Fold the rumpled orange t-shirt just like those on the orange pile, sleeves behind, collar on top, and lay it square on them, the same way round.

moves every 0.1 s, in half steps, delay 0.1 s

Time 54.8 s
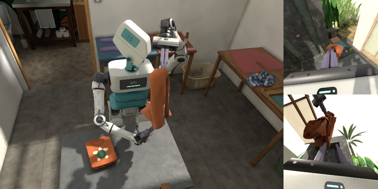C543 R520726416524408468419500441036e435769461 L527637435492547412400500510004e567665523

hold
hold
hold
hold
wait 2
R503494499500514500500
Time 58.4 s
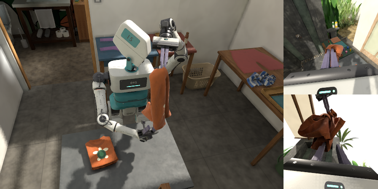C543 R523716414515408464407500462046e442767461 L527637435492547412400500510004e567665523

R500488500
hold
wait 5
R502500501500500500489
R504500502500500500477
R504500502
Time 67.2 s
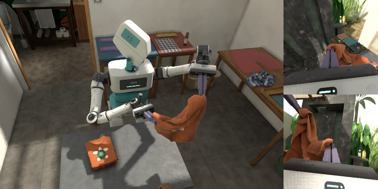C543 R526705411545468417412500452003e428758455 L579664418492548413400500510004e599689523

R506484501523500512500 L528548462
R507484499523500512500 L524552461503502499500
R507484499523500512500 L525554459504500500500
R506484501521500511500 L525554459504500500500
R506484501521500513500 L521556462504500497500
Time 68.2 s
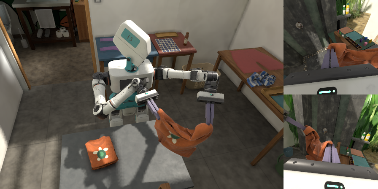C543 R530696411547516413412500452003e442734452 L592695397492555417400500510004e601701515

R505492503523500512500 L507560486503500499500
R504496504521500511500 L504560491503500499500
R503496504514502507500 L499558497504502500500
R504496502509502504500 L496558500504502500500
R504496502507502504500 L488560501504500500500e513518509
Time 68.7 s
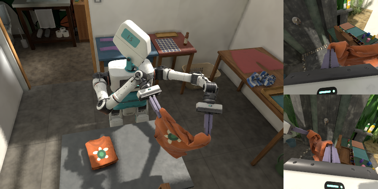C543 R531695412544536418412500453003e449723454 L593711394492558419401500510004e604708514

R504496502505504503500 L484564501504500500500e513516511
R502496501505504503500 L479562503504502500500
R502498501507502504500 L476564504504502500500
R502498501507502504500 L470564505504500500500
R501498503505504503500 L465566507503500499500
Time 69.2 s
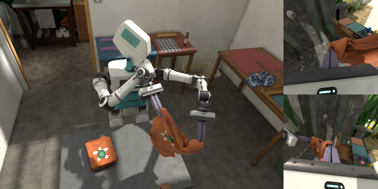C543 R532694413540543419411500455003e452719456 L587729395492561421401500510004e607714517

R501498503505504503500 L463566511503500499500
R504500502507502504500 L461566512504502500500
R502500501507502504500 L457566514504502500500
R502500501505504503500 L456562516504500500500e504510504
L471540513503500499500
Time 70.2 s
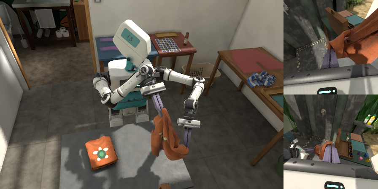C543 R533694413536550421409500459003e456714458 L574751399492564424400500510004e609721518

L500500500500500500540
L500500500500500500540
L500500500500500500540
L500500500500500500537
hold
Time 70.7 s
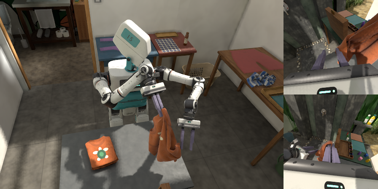C543 R533694413536549421409500459003e456714458 L574751399492564424400500510044e609721518

hold
hold
hold
hold
hold
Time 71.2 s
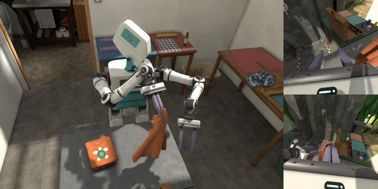C543 R533694413536550421409500459003e456714458 L574751399492564424400500510060e609721518

L506496523
L513492545
L514490552
L511492550
L505494547
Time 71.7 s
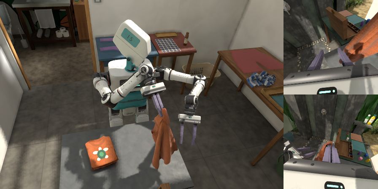C543 R533694413536549421409500459003e456714458 L576749408493564423400500509060e613721525

L502496546
L500498545
L496500543500502500500
L489498539495506502500
L486500538490508502500
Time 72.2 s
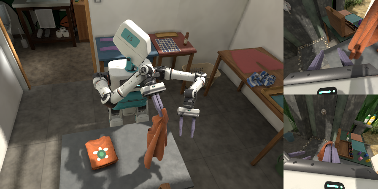C543 R533694413536550421409500459003e456714458 L576748421492563423401500511060e617722535

L482502536489510504500
L479502534489510504500
L477502533487510503500
L475504532487510503500
L473506531487510503500
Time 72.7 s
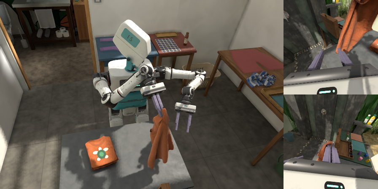C543 R533694413536550421409500459003e456714458 L571748430483554417402499519060e620726548

L470508530487510503500
L466510528488510505500
L464512527488510505500
L461514525487510503500
L456514525487510503500
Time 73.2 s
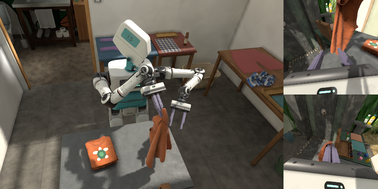C543 R533694413536550421409500459003e456714458 L561751438474543413404499528060e621729558

L453514523487510503500
L454514520489510504500
L471510513
L491504504497502501500
hold
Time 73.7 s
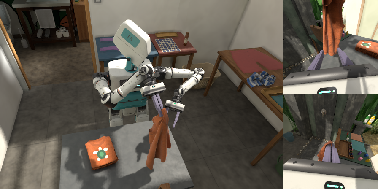C543 R533694413536550421409500459003e456714458 L551754443467534412406500535060e621731561

hold
L500500500
hold
hold
hold
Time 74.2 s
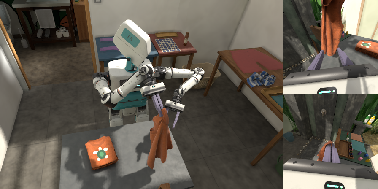C543 R533694413536550421409500459003e456714458 L551754443467534412407500535060e621732561

hold
hold
hold
hold
hold
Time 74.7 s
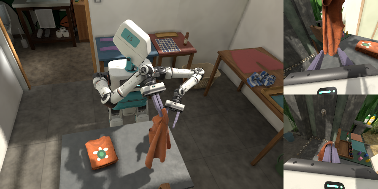C543 R533694413536550421409500459003e456714458 L551754443467534412407500536060e621732561

hold
hold
hold
hold
hold
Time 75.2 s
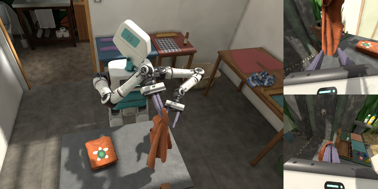C543 R533694413536550421409500459003e456714458 L551754443467534412407500536060e621732561

hold
hold
hold
hold
hold
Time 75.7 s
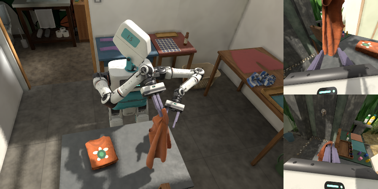C543 R533694413536550421409500459003e456714458 L551754443467534412407500536060e621732561

hold
hold
hold
hold
hold
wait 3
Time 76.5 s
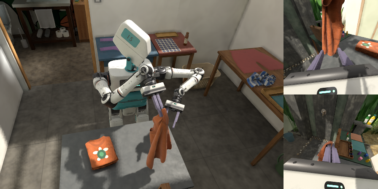C543 R533694413536550421409500459003e456714458 L551754443467534412407500536060e621732561

hold
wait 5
R504500497500504500500 L473504491503496499500
R505500494500510500500 L448508483503492499500e499500421
R506500492500512500500 L441508479500490500500
R507498495500510500500 L445506481500490500500
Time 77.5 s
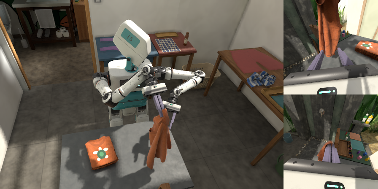C543 R533694412532550419407500463003e458713459 L544755440470535411405500532060e621732553

R508498497500510500500 L445508484503492499500
R506500496500512500500 L448506483503492499497
R504500496500512500500e510480512 L454506484502490501500
R504500496500512500500 L460508487500490500500
R504498497498510499500e508480511 L464506487501492498500
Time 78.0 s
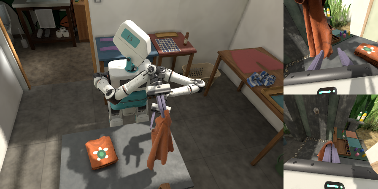C543 R535694411523550416403500474003e462709462 L530757436478536409403499523060e615735528

R505500498498510499500 L470506487501490498497
R502500496500510500500e510480512 L478506487496482498500
R502500496500510500500e512478513 L484504487492474498500
R501498498500512500500e510478516 L486502488488470496500
R500500500500512500500 L487502489488470496500
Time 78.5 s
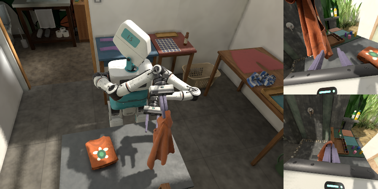C543 R536694410514550414401500484003e465704466 L523759432495533406400502506056e603739509

R498500499500510500500 L489502490487470498500e427514436
R498500499500510500500e509486513 L492500489487470498497
L491500491488470496500
L490500493488470496500e421532461
L487498494487474498500e429596489
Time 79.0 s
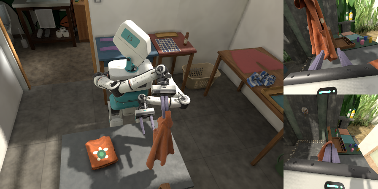C543 R536694410507550414400500492003e468700470 L520759429523522405403503477056e582744492

L491498496489478499500e429654525
L504502497492476498500e425652543
L509502496490472497500e424604536
L506500496488470496500e427566526
L505498498487470496500e429546521
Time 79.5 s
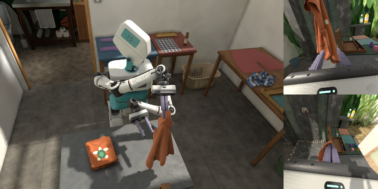C543 R536694410507550414400500492003e467700470 L520759428546513412411501453053e561774495

L504500500488474496500e443532516
L503500499493486496500
hold
hold
hold
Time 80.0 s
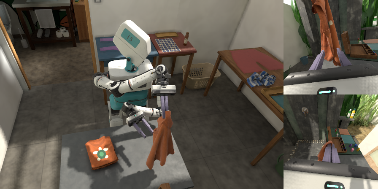C543 R536694410507550414400500492003e467700470 L521759428560506420420500440053e549781498

hold
hold
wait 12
L507500490500502500496e501514512
L515502479500502500494e501522521
L519504476500502500500e503522521
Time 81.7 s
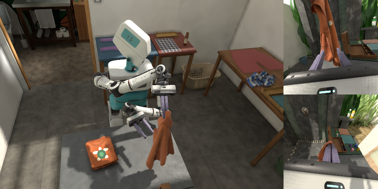C543 R536694410507550414400500492003e467700470 L522759426559507419419500441053e549782499

R500500500500502500500 L519502476500504500500e503520521
L517502475500504500500e501522521
L516502477500504500496e498518517
L515502479e502508510
L515502479
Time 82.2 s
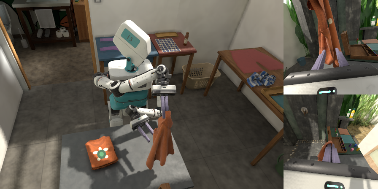C543 R536694410506550414400500493003e468700470 L527760420556507418417500444043e549788505

L516502477
L513502478500500500496
L513500479
L513500482
L508502488
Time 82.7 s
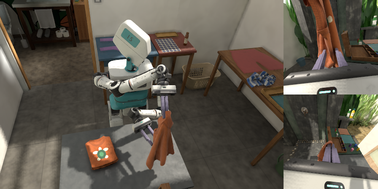C543 R536694410506550414400500493003e468700470 L531760414556507418417500444039e551787505

hold
L500500500
hold
hold
hold
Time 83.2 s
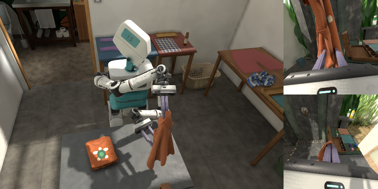C543 R536694410506550414400500493003e468700470 L531760413556507418417500444039e551787504

hold
hold
hold
hold
hold
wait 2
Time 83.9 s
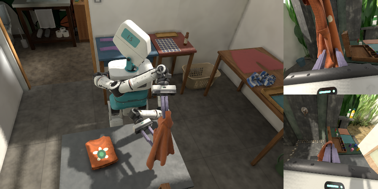C543 R536694410506550414400500493003e468700470 L531760413556507418417500444039e551787504

hold
L499500502500500500462
L498500504
hold
hold
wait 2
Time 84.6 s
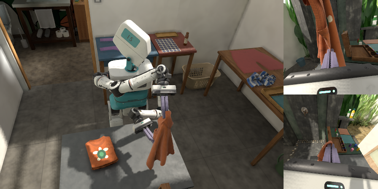C543 R536694410506550414400500493003e468700470 L531760413556507418417500444003e551787505

hold
hold
hold
hold
hold
hold
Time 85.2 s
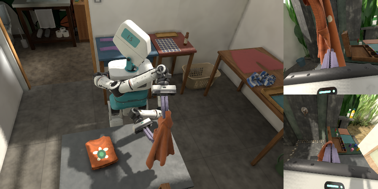C543 R536694410506550414400500493003e468700470 L531760413556507418417500444003e551787505

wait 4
Re490486502
Re484472505
R500498500e479464510
Re480462513
Re480464513
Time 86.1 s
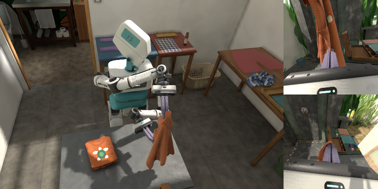C543 R536694410506550413400500493003e465695471 L531760413556507418417500444003e551787505

Re481464515
R502500501501498498500e482460518 L503500504502502501500
R506502501504496496500e480460517 L506500510507510504500
R507498504508494493500 L509498518512518504500
R514502503510492494500 L513496524515520505500
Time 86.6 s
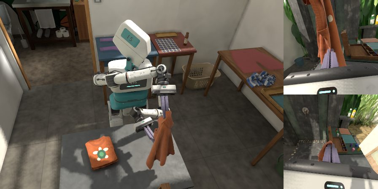C543 R537694410509551415400502491003e461686474 L532760415551511415414501448003e553788506

R517502502510492494500 L517494529515520505500
R518500504510492494500 L517494533513520504500
R517500506508492493500 L518494536514520503500e544500515
R518502504508494493500 L520492537516520504500
R519500503508494493500 L521492538515520505500
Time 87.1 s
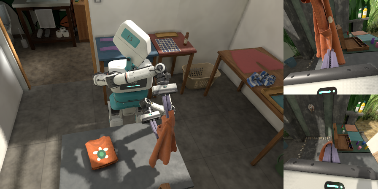C543 R541694411519558421402509484003e461687474 L537759424533525409406503467003e565789511

R520500505507492495500 L521492538515520505500
R517500506507492495500 L520494537515518505500
R516502504510492494500 L516494535515518505500
R516502504510492494500 L513496531516520504500
R514500503508494493500 L512496526516520504500
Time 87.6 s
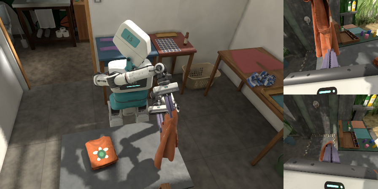C543 R546695412527563428404517478003e463688475 L542757434514540409401502485003e574788515

R510500503507494495500 L510496521513518504500
R505500503504496496500 L504498511
hold
L498500499500500500500
hold
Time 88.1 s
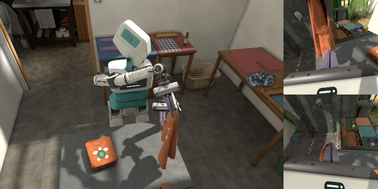C543 R548695413532565432405521476003e463689474 L543756437504547412400500495003e578787516

L500500500
hold
hold
hold
hold
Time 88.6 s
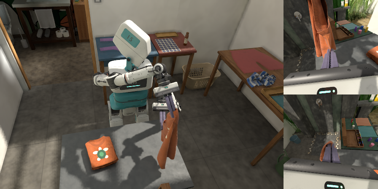C543 R548695413532565431405521476003e463689474 L543756437504547412400500496003e578787516

hold
hold
hold
hold
hold
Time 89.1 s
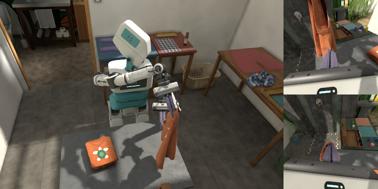C543 R548695413532565431405521476003e463689474 L543756437504547412400500496003e578787516

hold
hold
hold
hold
hold
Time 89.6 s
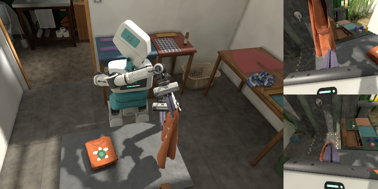C543 R548695413532565431405521476003e463689474 L543756437504547412400500496003e578787516

hold
hold
hold
hold
hold
hold
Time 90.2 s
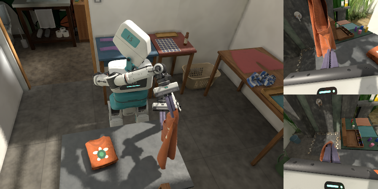C543 R548695413532565431405521476003e463689474 L543756437504547412400500496003e578787516

hold
hold
hold
hold
hold
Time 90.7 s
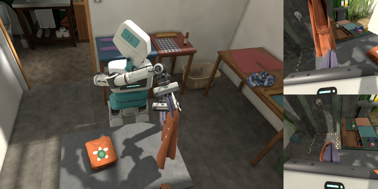C543 R548695413532565431405521476003e463689474 L543756437504547412400500496003e578787516

hold
hold
hold
hold
Le514492503
Le545472504
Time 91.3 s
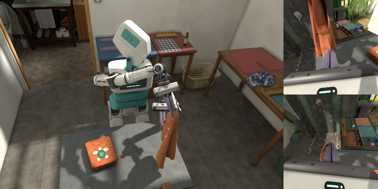C543 R548695413532565431405521476003e463689474 L543756437504547412400500496003e578787516

L499500502500502500500e567452504
Le574440504
Le570434504
R500498500 Le562430506
Le555428507
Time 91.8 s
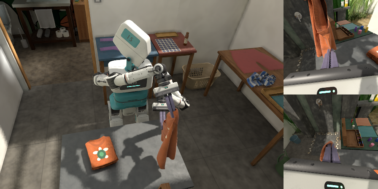C543 R548695413532565431405521476003e463689474 L543756437504547412400500496003e594774517

Le548428506
Le541430507
Le537424507
Le530428508
Le523428507
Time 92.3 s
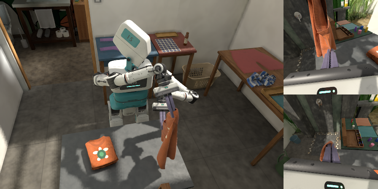C543 R548695413532565431405521476003e463689474 L543756437504546412400500496003e606754518

Le521430508
Le514432507
Le510432507
L500500500e506432505
Le503434508
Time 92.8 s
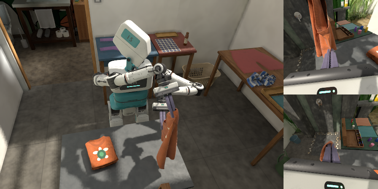C543 R548695413532565431405521476003e463689474 L543756437504547412400500496003e611735520

Le502418510
hold
hold
hold
hold
